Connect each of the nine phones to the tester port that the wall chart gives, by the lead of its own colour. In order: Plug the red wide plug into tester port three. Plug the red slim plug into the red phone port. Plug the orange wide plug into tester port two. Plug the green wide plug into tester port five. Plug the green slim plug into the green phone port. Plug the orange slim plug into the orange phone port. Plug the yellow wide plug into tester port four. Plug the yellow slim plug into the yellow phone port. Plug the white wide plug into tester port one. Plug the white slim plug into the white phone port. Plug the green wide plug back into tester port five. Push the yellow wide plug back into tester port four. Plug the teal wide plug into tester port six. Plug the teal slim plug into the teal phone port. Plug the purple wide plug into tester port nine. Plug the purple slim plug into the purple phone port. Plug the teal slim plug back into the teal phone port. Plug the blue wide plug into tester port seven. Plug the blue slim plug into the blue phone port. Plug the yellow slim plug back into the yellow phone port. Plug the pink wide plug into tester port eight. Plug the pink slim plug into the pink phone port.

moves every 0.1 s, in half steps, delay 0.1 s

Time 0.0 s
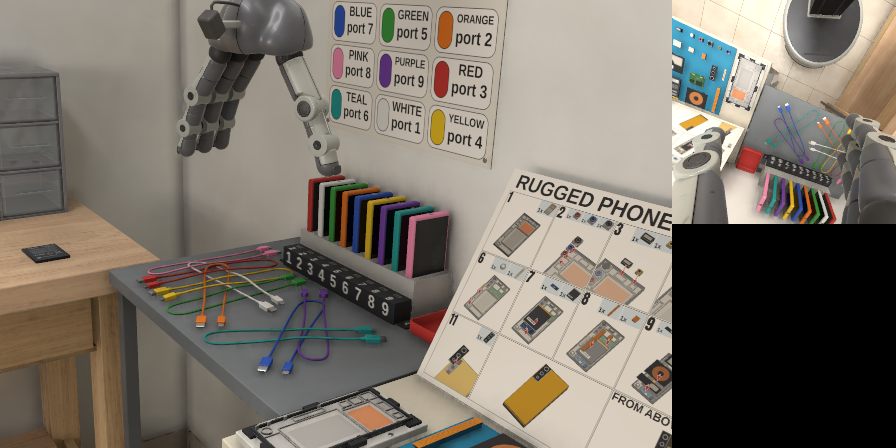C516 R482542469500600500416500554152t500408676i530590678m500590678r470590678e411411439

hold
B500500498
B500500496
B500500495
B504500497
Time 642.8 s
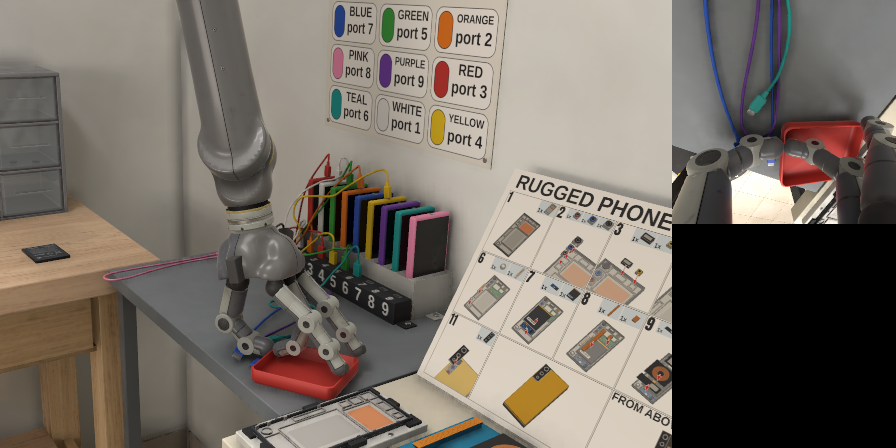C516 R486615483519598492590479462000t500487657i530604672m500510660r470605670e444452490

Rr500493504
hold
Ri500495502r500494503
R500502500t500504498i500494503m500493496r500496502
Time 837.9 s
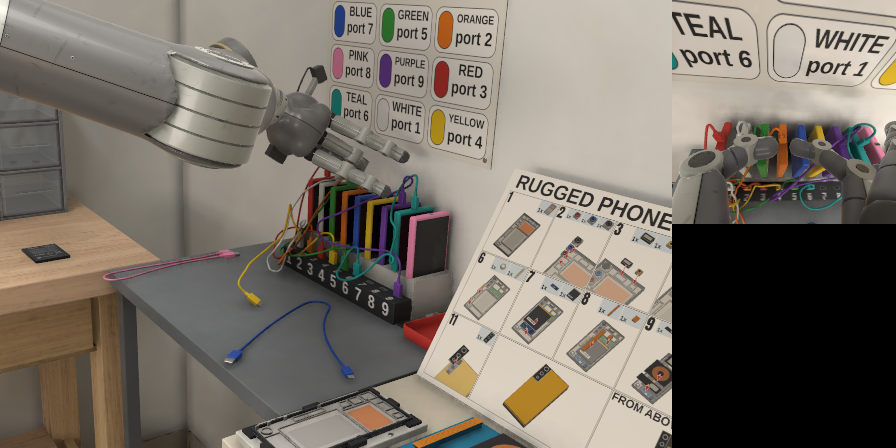C516 R511567564570556544556495417013t500481658i530625657m500517660r470625657e473526436

R520512514
R518512513
R512506508
hold
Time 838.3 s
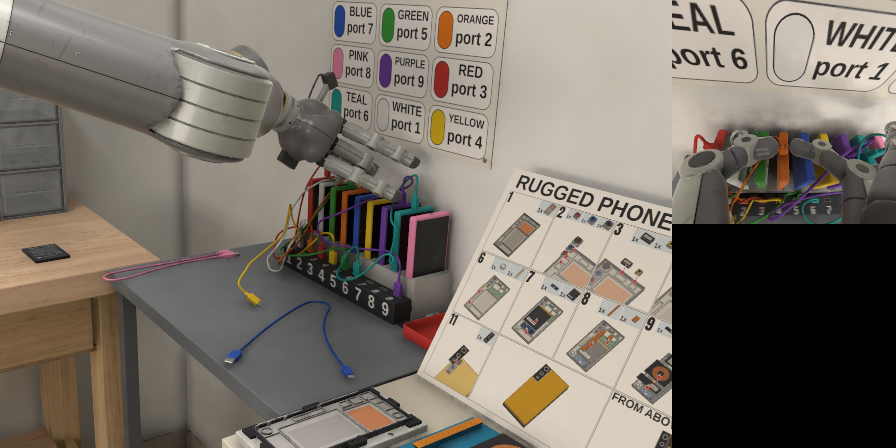C516 R516570567570556544556495417012t500481657i530625657m500517660r470625657e473526438

hold
R502502501t500503501m500496500
R502504501t500501500i500499501m500497499r500499501
R503506503t500506498i500496503m500489495r500496503
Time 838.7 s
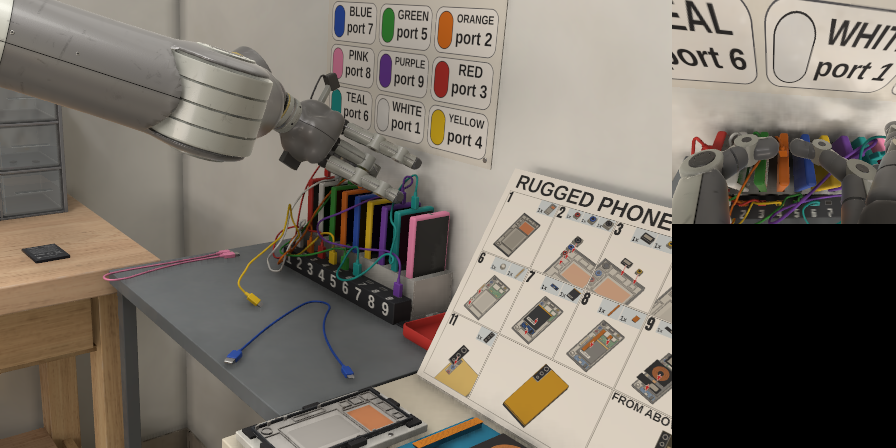C516 R516570568570556544556495418011t500482657i530625657m500517660r470625657e473526439

R503508503t500511494i500494505m500482489r500493506e497510503
R503508500t500512494i500492506m500481489r500493506
R501508498t500510495i500492506m500486492r500492506
R503510500t500507497i500492506m500490495r500492506
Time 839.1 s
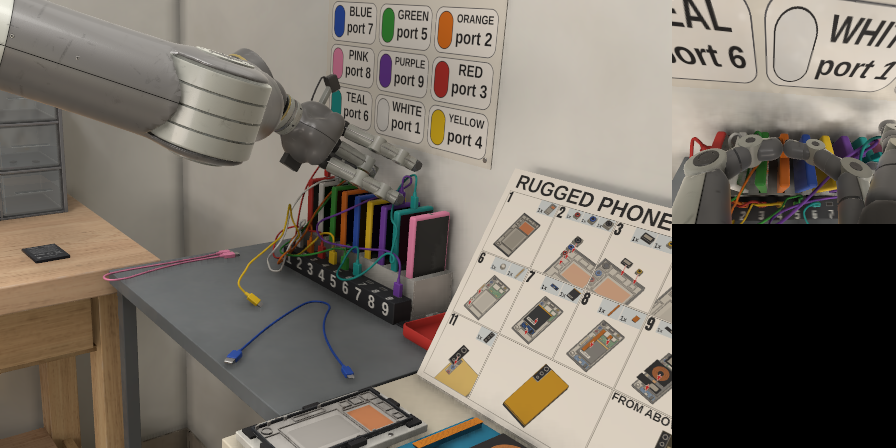C516 R516570568570556545556495417000t500486656i530619661m500509657r470619662e473527439

R503510500t500504499i500492505m500494498r500492506
R503512500t500503500i500492505m500496500r500492505
R504514498t500502500i500492505m500498500r500492505
Rm500498500r500492505
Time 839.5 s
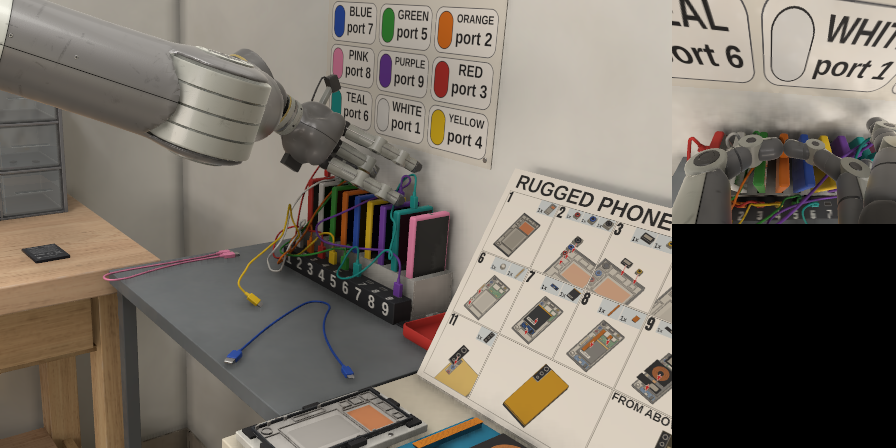C516 R517570567571555544556495417000t500487656i530609668m500509658r470613666e473527438

R503514500t500501501i500496503m500499500r500492505
Rt500500501i500500501r500494504
Ri500505498m500500501r500498501
Ri500508495r500501499
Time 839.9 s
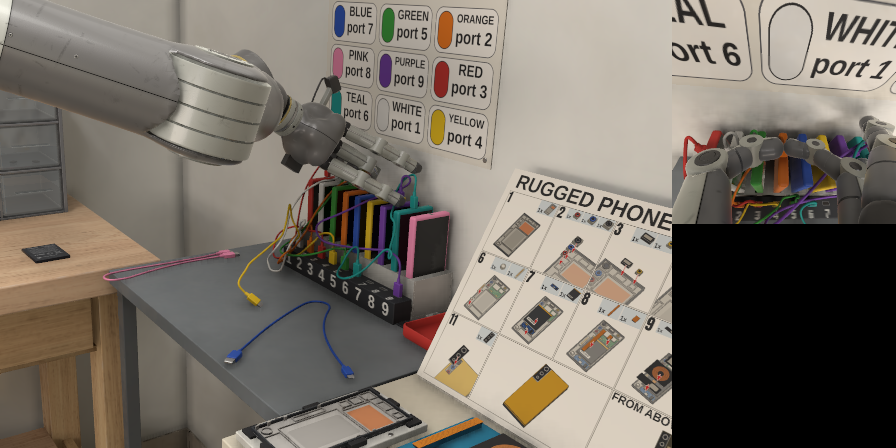C516 R517571567571555544556494417000t500487656i530604671m500510659r470611668e473526438

Ri500509494r500504497
Ri500508494r500505497
Ri500507495r500505497
Rt500499501i500505496r500504497
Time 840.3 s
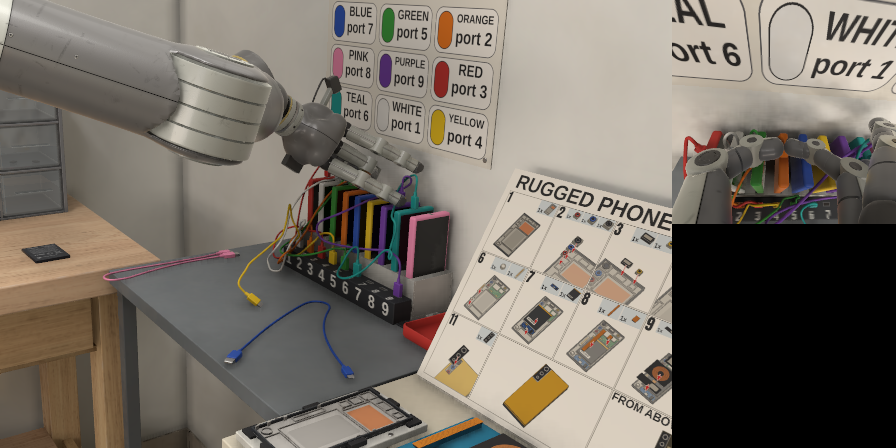C516 R517571567571555544556494418000t500487656i530614666m500510660r470615664e473526438

Ri500504497r500503498
Ri500503497m500501500r500503497
Ri500503498
R500514500
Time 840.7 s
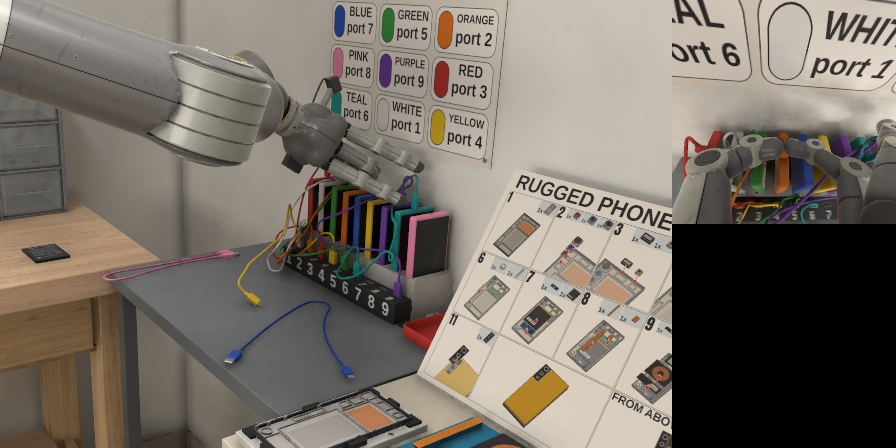C516 R517571567570555545556495418000t500487656i530619661m500510659r470620661e473527438

R500516500i500501499
Ri500501499r500501499
Ri500501499
R502516501
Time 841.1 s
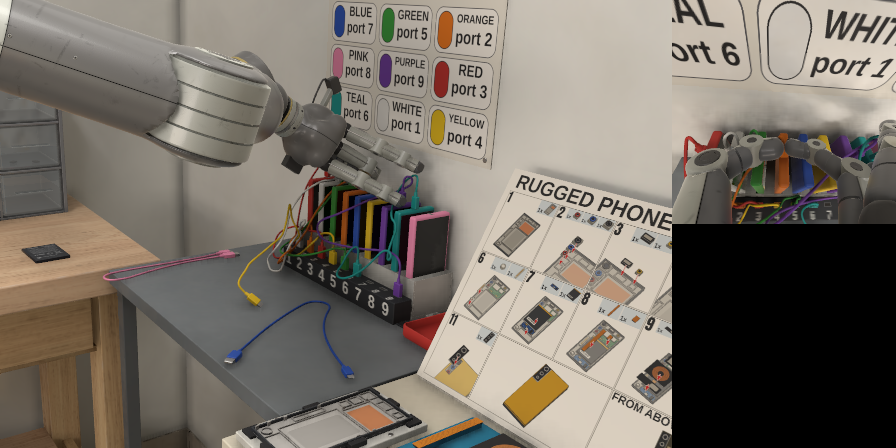C516 R517571567570555545556495417000t500487656i530621660m500511659r470621660e473527438

hold
hold
R500518500
R500520500
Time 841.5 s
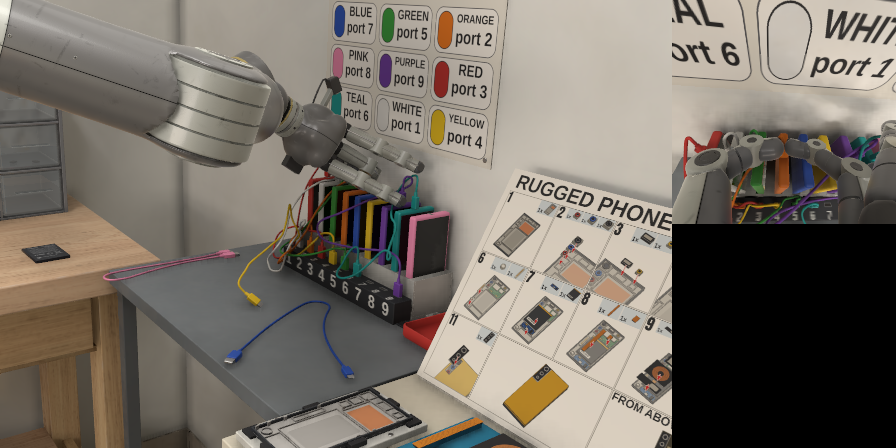C516 R517571567570555545556495417000t500488656i530622659m500511659r470622659e473527438

hold
R500522500m500500501
Rt500499502i500498501m500499501r500499501
Ri500497502m500499500r500498502
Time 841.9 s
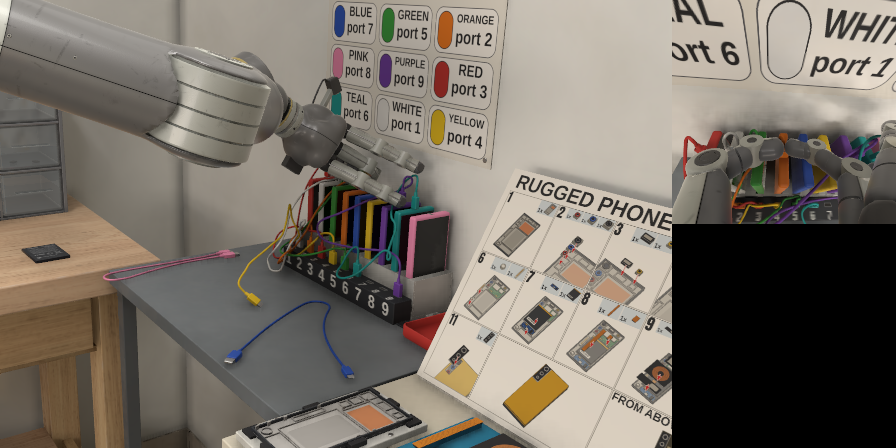C516 R517571567571555545556495417000t500488655i530622659m500511659r470622659e473527438

Ri500497503r500497503
Ri500498502
hold
Ri500499500
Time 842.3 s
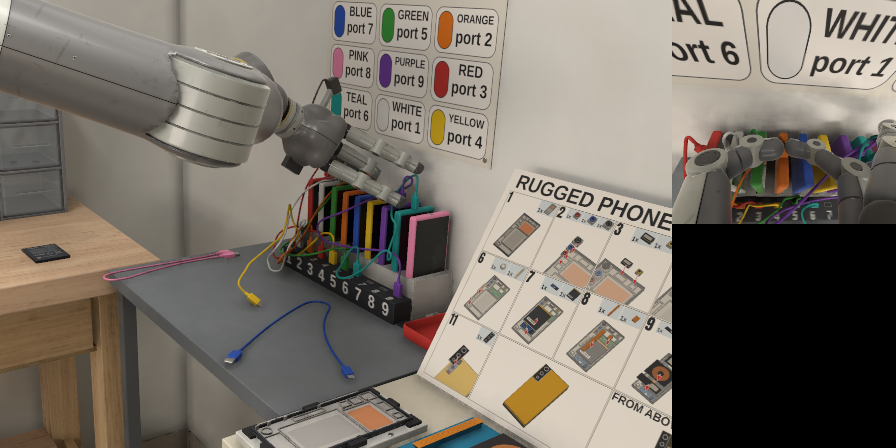C516 R517571567571555545556495417000t500488655i530620661m500511659r470620661e473527438

hold
R497522500
hold
hold
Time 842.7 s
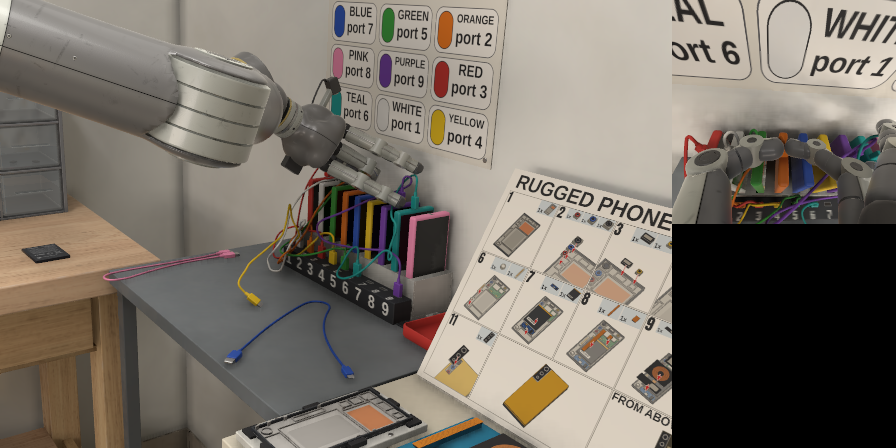C516 R517571567571555545556495417000t500488655i530618662m500511659r470619662e473527438

Ri500500501
hold
R500524500
Ri500501499
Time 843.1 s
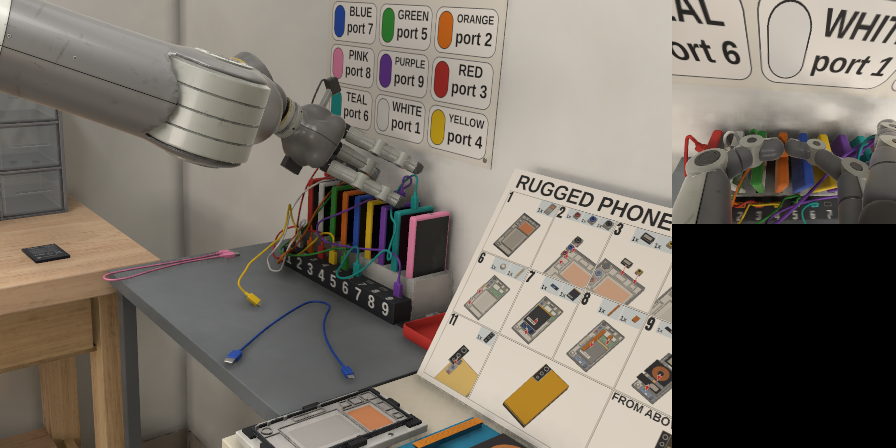C516 R517571567571555545556495417000t500488655i530619662m500511659r470619662e473527438

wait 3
R500526500
R500528500
R500530500
Rt500500502i500502498
Rm500498500r500499501
Ri500501499r500498502
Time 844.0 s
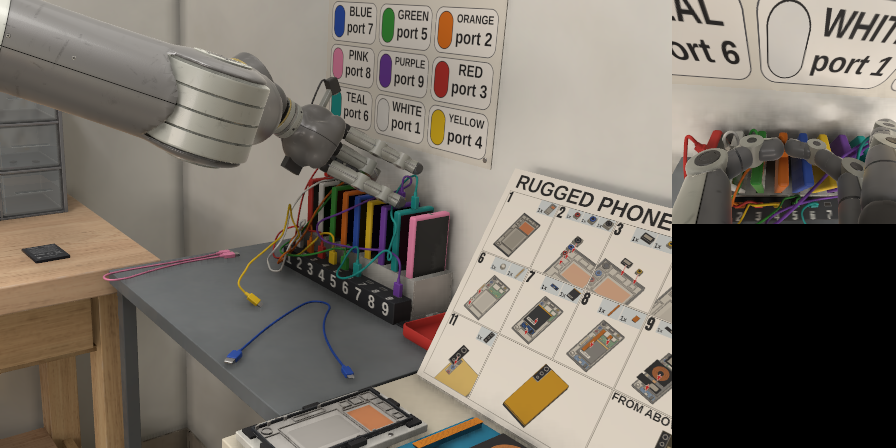C516 R517571567571555545556495417000t500488655i530617663m500511659r470619662e473527438

hold
R500528500i500504497r500499501
R500516500t500498502i500505496m500500501r500501499
R500506500t500495502i500508493m500503501r500504496
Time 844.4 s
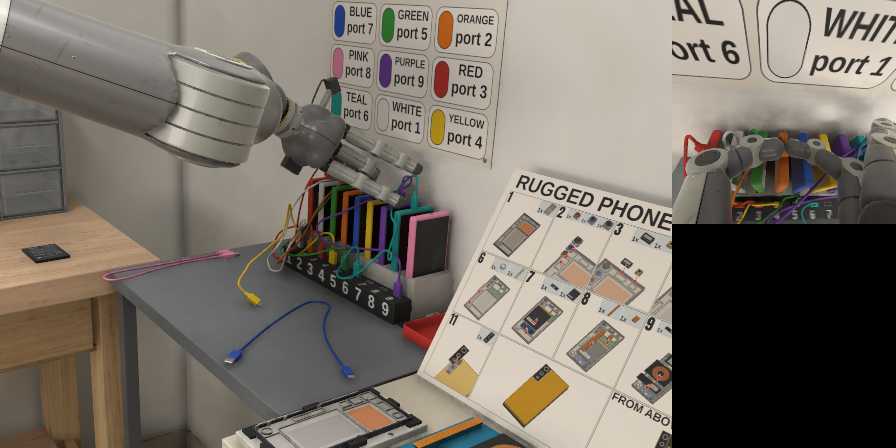C516 R517571567571555545556495417000t500488655i530616664m500511659r470619662e473527438

R502504501499500502500t500493502i500505496m500506501r500505496
Rt500493502i500505496
Rt500494502i500505496r500506495
R497504500t500495503r500505495
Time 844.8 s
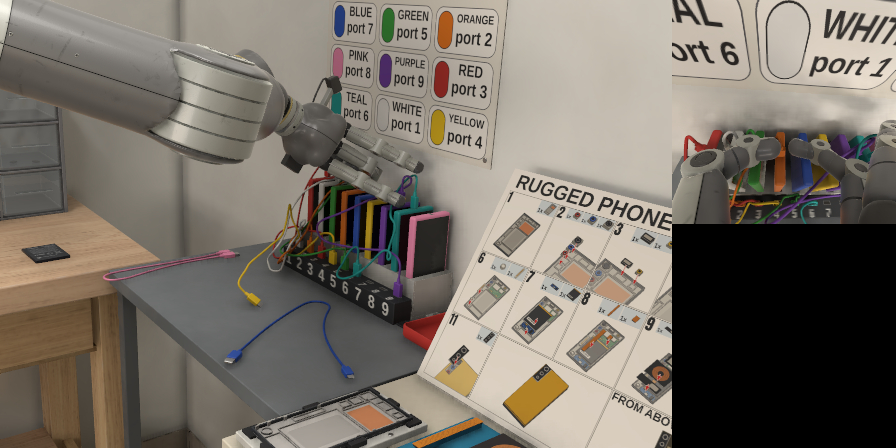C516 R517571567570556544556495417009t500483656i530622659m500516660r470621661e473526438

R485496493t500495503r500503497e497510492
R472486484t500495503
R461484475501500498500
R456486468502500494500t500501500
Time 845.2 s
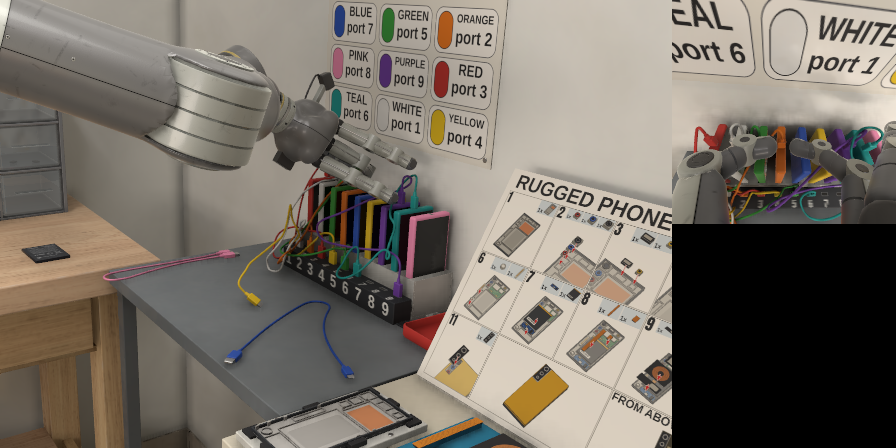C516 R513569564570556545556495418015t500479659i530625657m500517660r470624657e473527436

R453490465502500494500t500502499e493520468
R453492465504500495500
R456494468504500495500
R464494472502500494500
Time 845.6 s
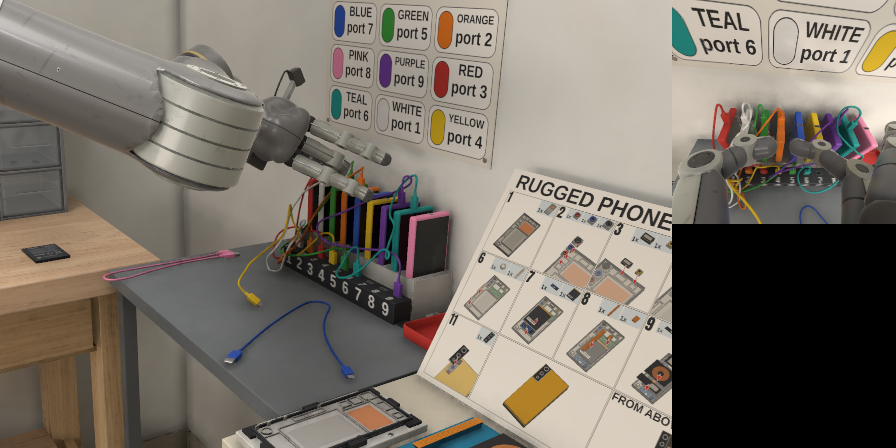C516 R502566556572552546556495418014t500480658i530625657m500517660r470624657e472530428

R479498485t500501500
hold
hold
hold
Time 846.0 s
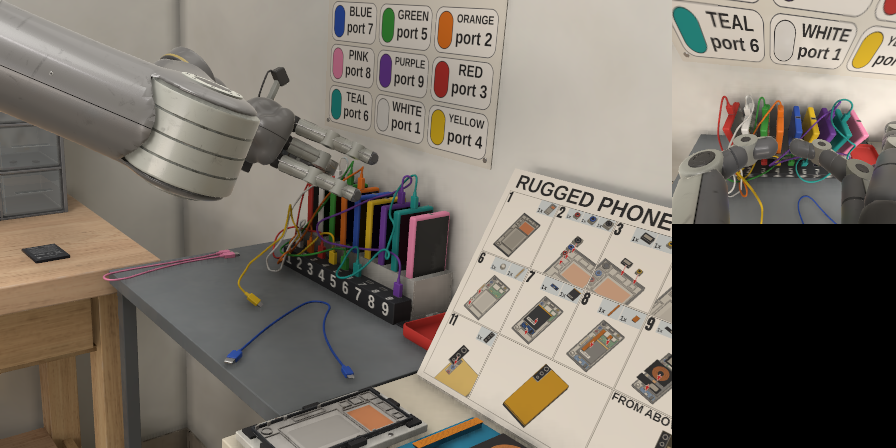C516 R499566554573550547556495418013t500480658i530625657m500517660r470624657e471532425

R491510477492496509500t500499500m500501500
R482524450483490520500e502480452
R478532428478484529500e501468432
R474540420473480535500e500456426
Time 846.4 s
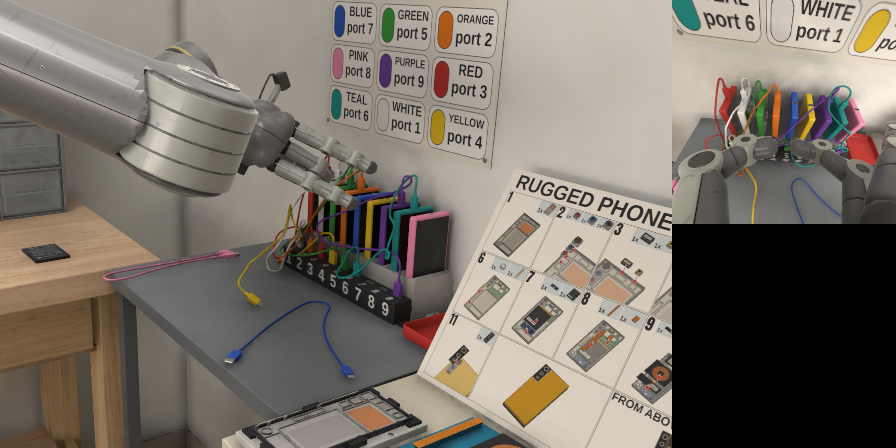C516 R496570546565560546561494421014t500480658i530625657m500518660r470624657e471529420

R471542417466478537500e502444439
R473540418462478536500e504440459
R474540420459478536500e506436471
R474540423457478534500e508442488
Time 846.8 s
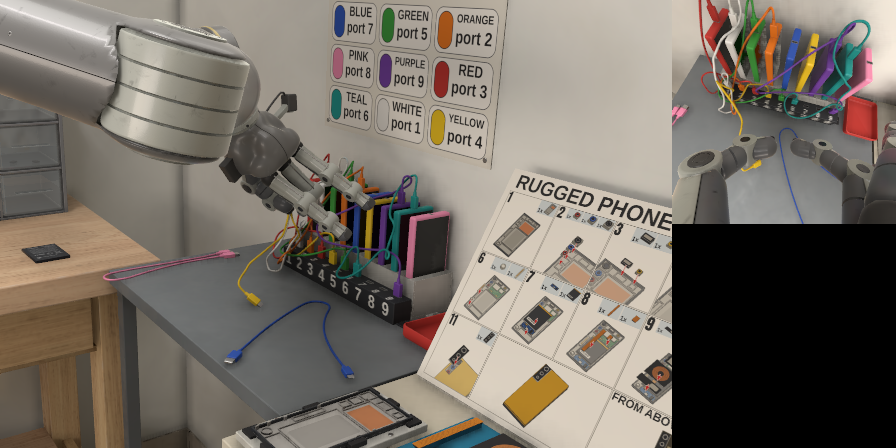C516 R489579528540584536575492434015t500480658i530625657m500518660r470624657e471519406

R473542424456478533500e510446503
R471542423453478531500e513448519
R471542423452478528500e514452530
R473542424452478525500e513464540
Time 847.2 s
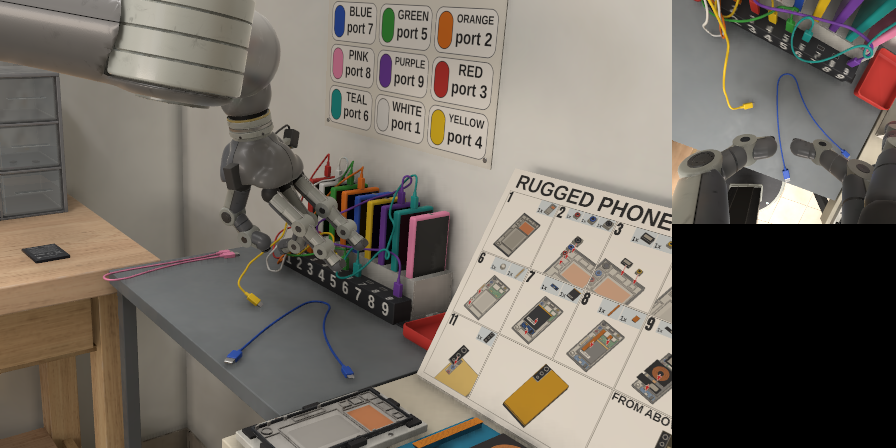C516 R483589510515598510586491450015t500480658i530625657m500518660r470624657e473508405

R472544426449478522500e515466553
R472544426449478519500e515472563
R474544433452480516500e512482569
R479544445459482514500e509494566
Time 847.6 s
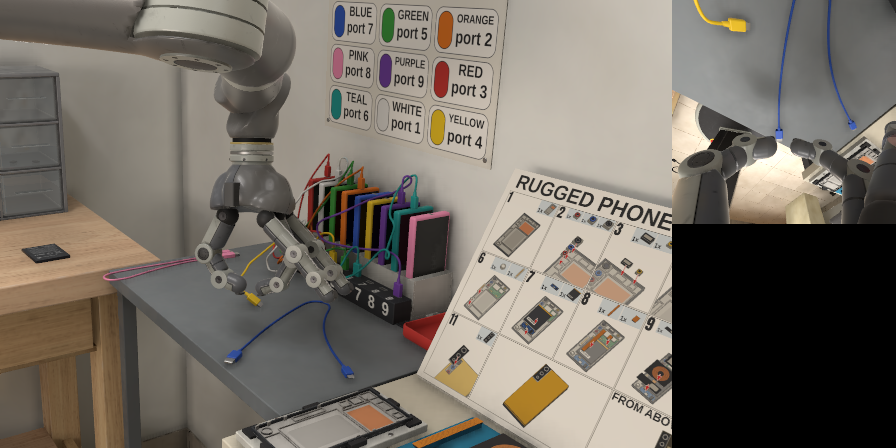C516 R476598493501597476594491469015t500480658i530625657m500518660r470624657e476502414

R487546465471488509500e505514552
R495544488485494503500
R497528497
hold
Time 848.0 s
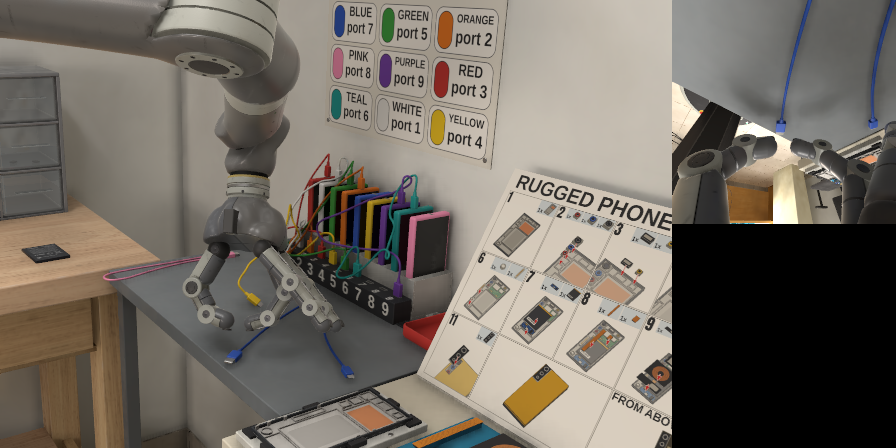C516 R474608486499591459597491478015t500480658i530625657m500518660r470624657e477503425

hold
R501512498502506501500
R501524498503510500500
R500526497503508500500
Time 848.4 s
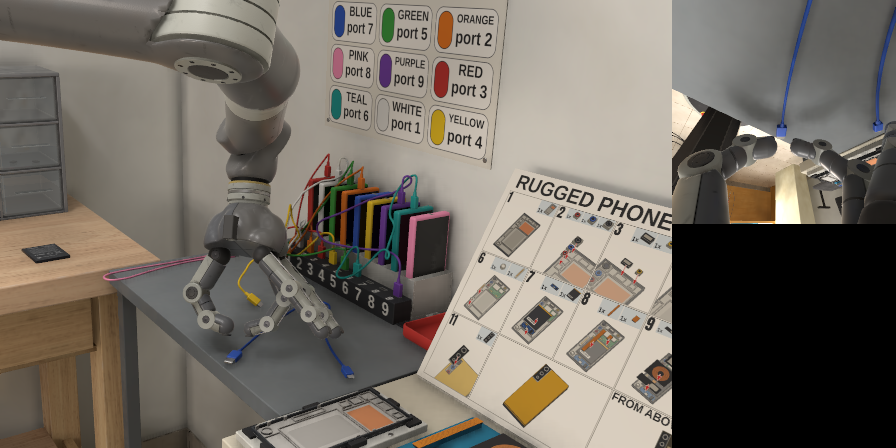C516 R474610486497591459596491474015t500480658i530625657m500518660r470624657e477505425

R498520499
R500518500501502498500
R500516500e498516499
R500508500e498514499
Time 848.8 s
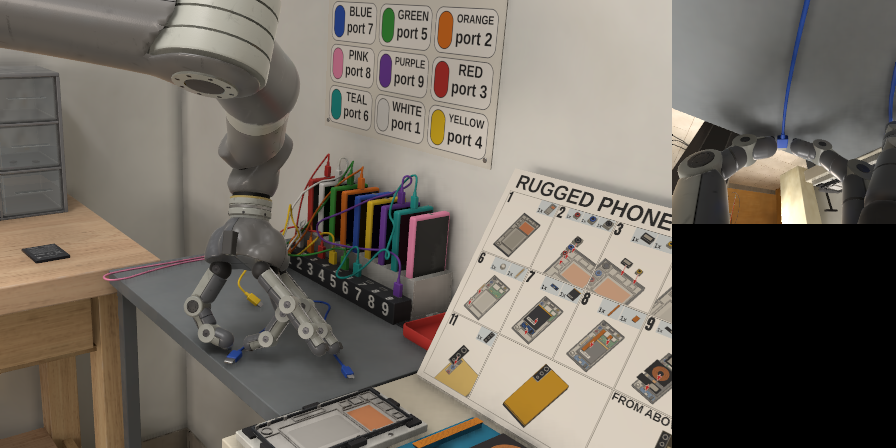C516 R474615486497592460595491471015t500480658i530625657m500518660r470624657e476508425

hold
hold
hold
R499502502t500506500m500495500
hold
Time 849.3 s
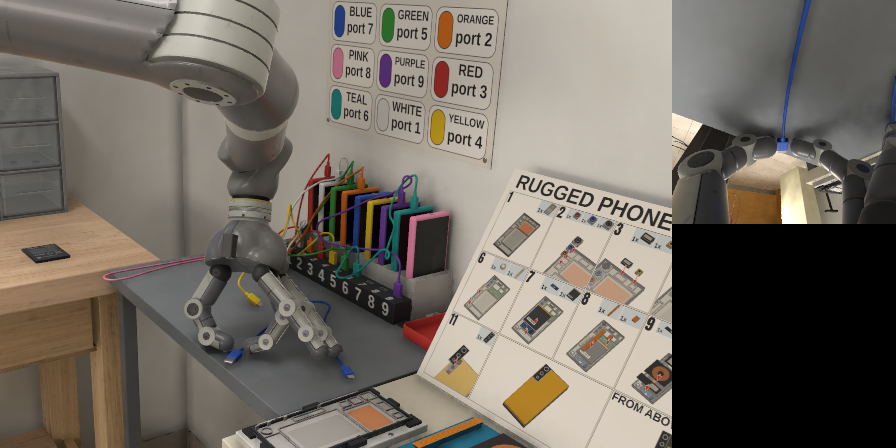C516 R474615486497592460595491471015t500480658i530625657m500518660r470624657e476510424

Rm500495500
Rt500499500m500499500
Rt500502498i500497502m500495497r500498502
R500500500i500495504r500495504
R500488500t500503498i500494505m500494497r500493505
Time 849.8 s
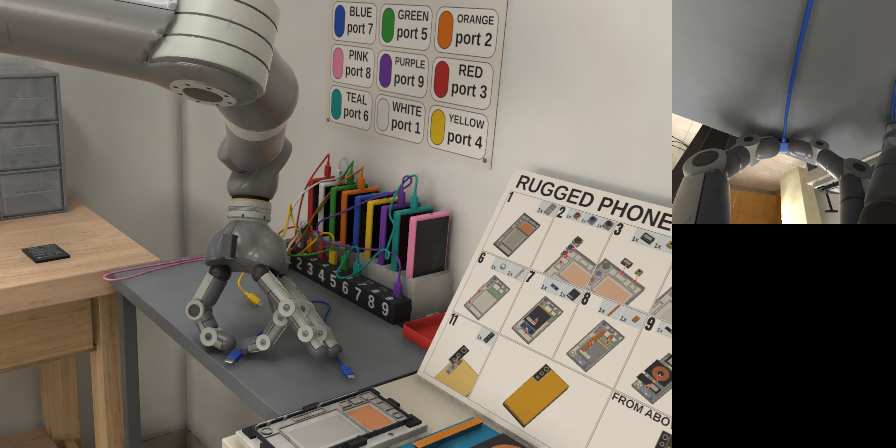C516 R474615486497592460595491472008t500483658i530624657m500514660r470624657e476510425

R500476500i500495504r500494505
R500472500t500504498i500494505m500493497r500495504
R500474500t500505497i500494505m500492496r500495504
R500484500i500494504m500491496r500494504
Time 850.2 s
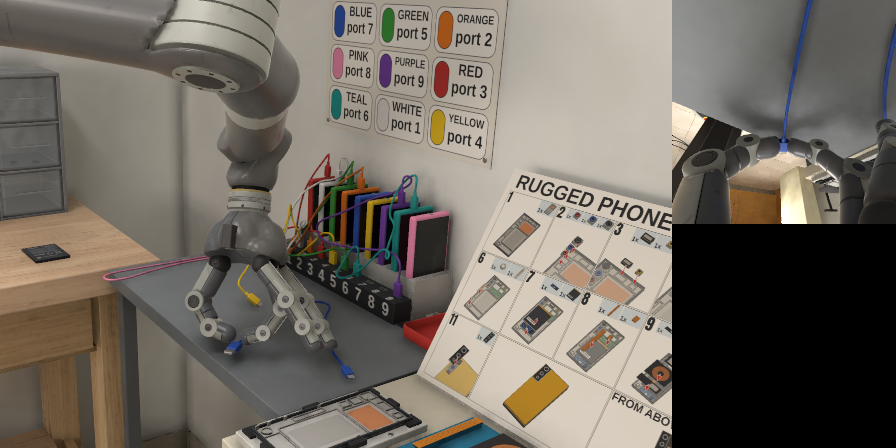C516 R474611486497592461595491472007t500483658i530617663m500514660r470617663e477506424

Rt500506496i500495503m500491495r500495504
Ri500496503m500490495r500495503
Rt500507496i500496502m500489494r500496503
R498496499i500496502m500488494r500497502e500504494
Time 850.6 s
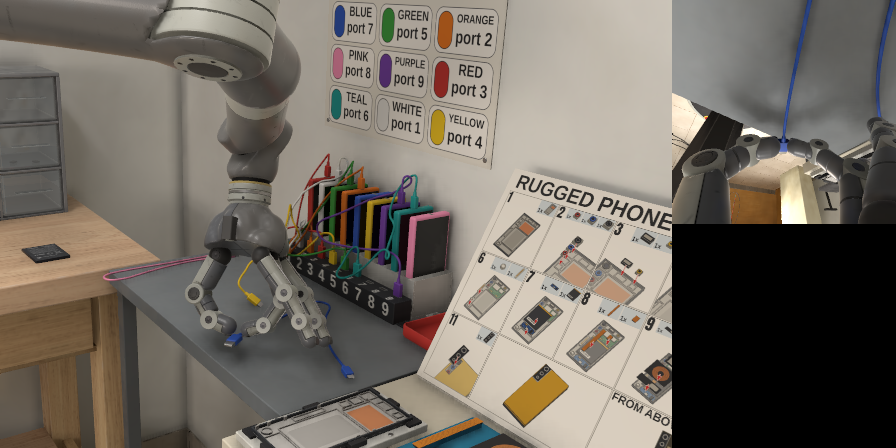C516 R474609486497592461595491472007t500483658i530611667m500514660r470611668e477504424

R500476500507504498500t500508495m500487493e498492472
R503456503518508494500e495480451
R511452512525512490500t500509495m500486492r500499500e491484440
R519462521529512488500m500485492e490496441
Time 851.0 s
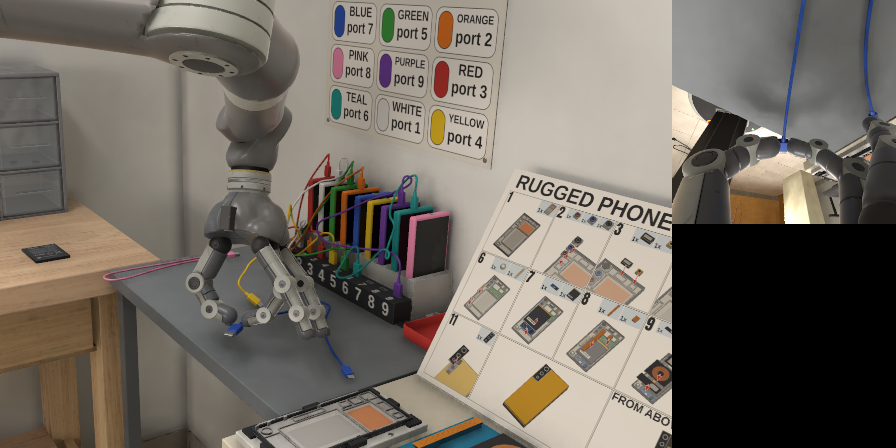C516 R474604487498594467594491468007t500483658i530607670m500514660r470608670e476502418

R525472529529512488500e489504446
R526474531529514488500t500510494i500499501m500484491r500499501e486518446
R529474533530514486500
R529480533531514485500t500511493i500498502m500483489r500498502
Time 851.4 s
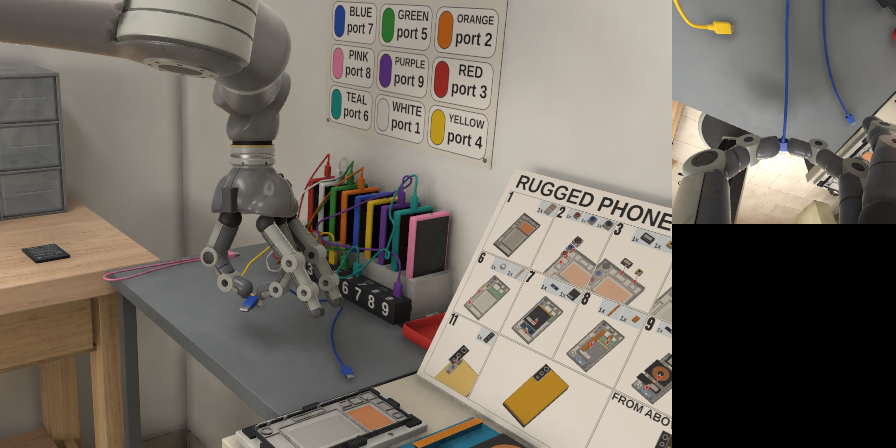C516 R479597493505599488590490457007t500483659i530607670m500514661r470607670e474503406

R530482536531514482500
R528482535530514481500t500512492i500497502m500481488r500497501e483536464
R528484535530514481500t500513492i500497502r500499500e482542469
R530488536530514481500i500497501m500480487r500499500e482544474
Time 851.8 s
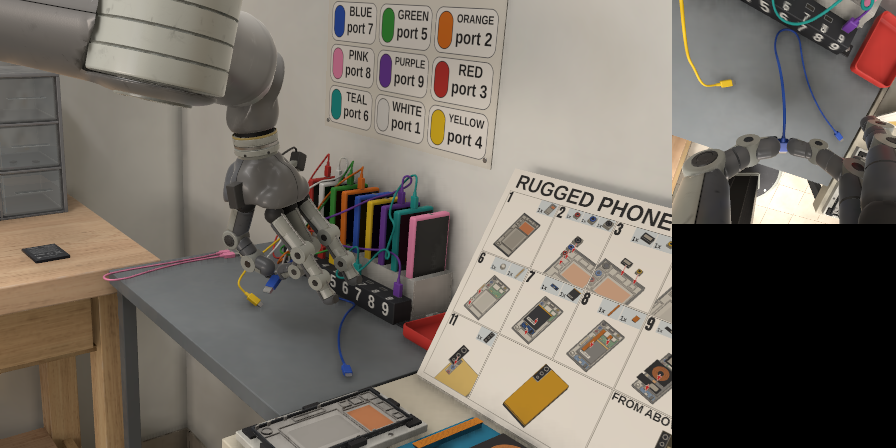C516 R486592502518598509583490445007t500483659i530605671m500514660r470605672e470508398

R530488539528512479500m500479487r500497501e484544481
R530490539527512478500t500514491i500498501m500479486r500496502e483550486
R528492538525514477500i500498501m500478486r500496502e484554491
R528494538526514475500t500515490i500497502m500478485e483556496
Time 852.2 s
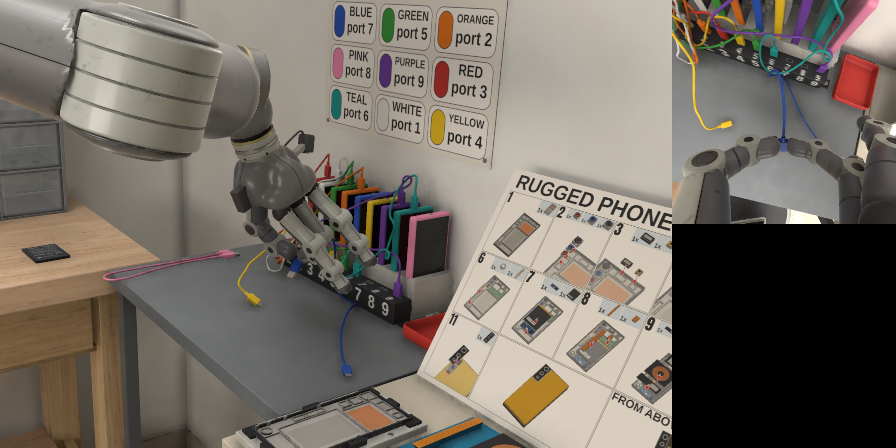C516 R493589510533591526576491435007t500483659i530602673m500513660r470601673e467518394

R529498540525514474500i500497502m500477485r500497501e482564503
R529498540525514474500e481566510
R530502542523514473500t500516489i500497501m500476483r500497502
R530504542522514471500e492544525
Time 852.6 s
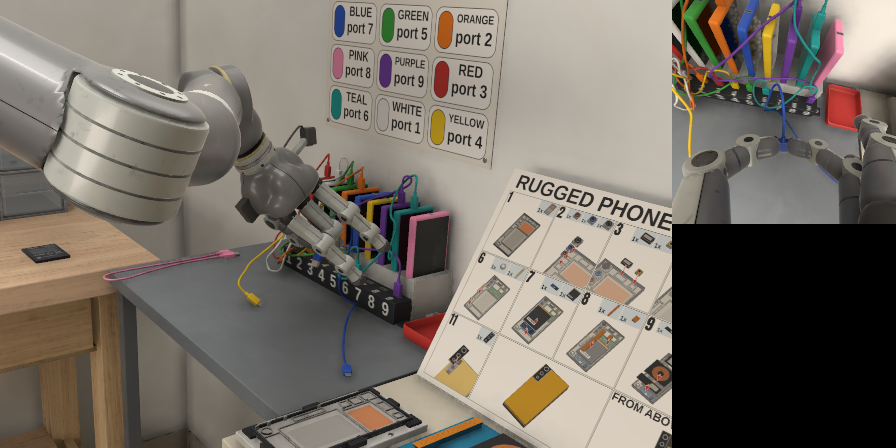C516 R501587519552577537566491426007t500483659i530599675m500513660r470598674e464530395

R527506542521514473500e505518531
R527508542521514473500i500498501r500498501e513506540
R527510536518512473500e513504543
R525512532515510476500e512506542
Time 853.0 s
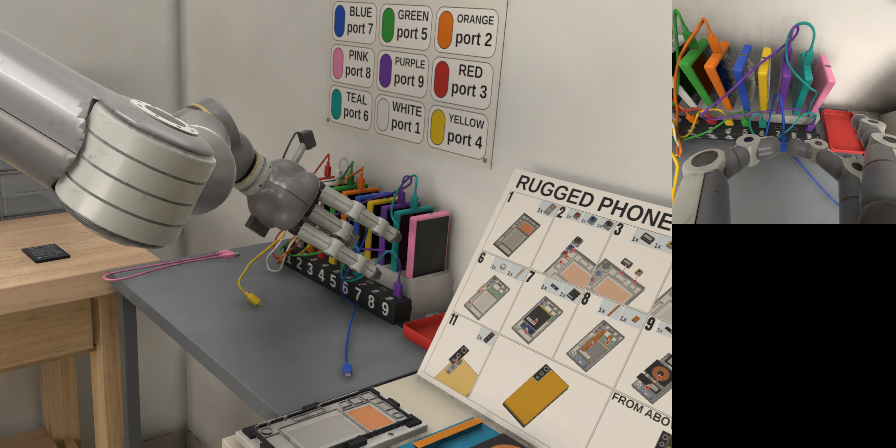C516 R508588528570558541556491418007t500483659i530596676m500513660r470596676e465535402

R525514529510506485500e508506536
R525516526507502492500e514488536
R526516522e520472535
R526516519e514482530
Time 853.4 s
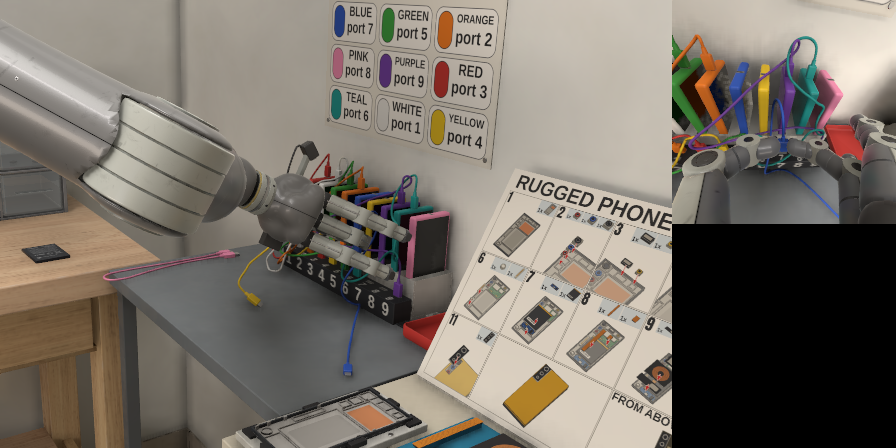C516 R514590535578546542550492414007t500483659i530595676m500513660r470595676e467534411

R515510510e506494518
R503502503500500500500e502498507
hold
hold
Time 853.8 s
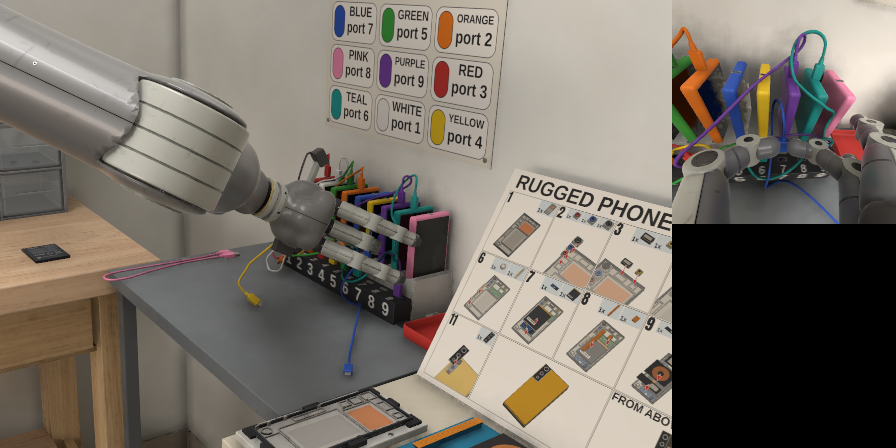C516 R518592538579545541550492414007t500483659i530595676m500513660r470595676e469532415

R501510498501494496500
R502520494504488493500
R502522491504488493500
R501520496502490494500
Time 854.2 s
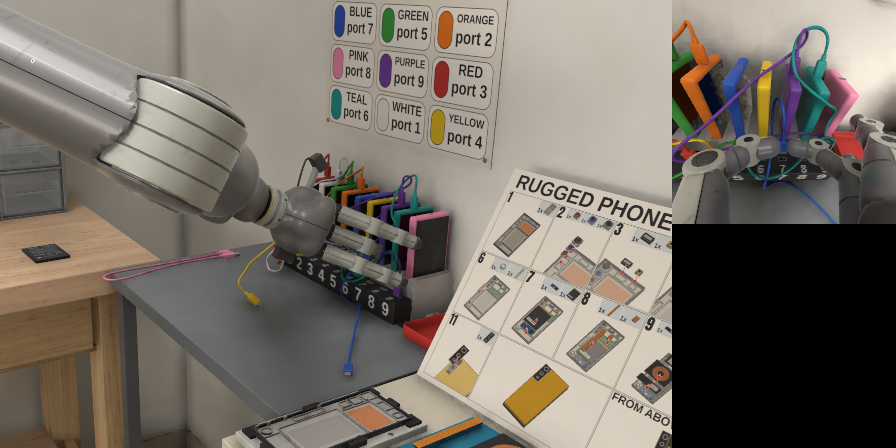C516 R518594537578543545554491416007t500483659i530594676m500513660r470595676e469532413

R501520498501492496500
R500518497503492497500t500517489m500475483
R500510497501496498500
hold
